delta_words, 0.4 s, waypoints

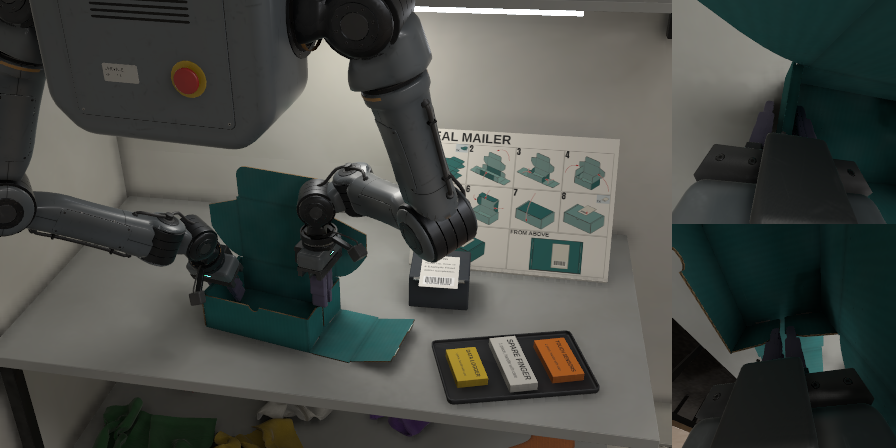R -56 916 1312, 0 100 1, 42 -1 91, 9. L -249 968 1418, 20 88 43, 92 -1 -40, 30. Base. Camera 994, -2 50 87, 100 3 0

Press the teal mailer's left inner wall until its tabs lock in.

R right 1 down 7 near 5 tipnear 1 cw 1 open 1 L left 3 down 11 away 2 tipaway 3 ccw 1 tipleft 1 B499500500
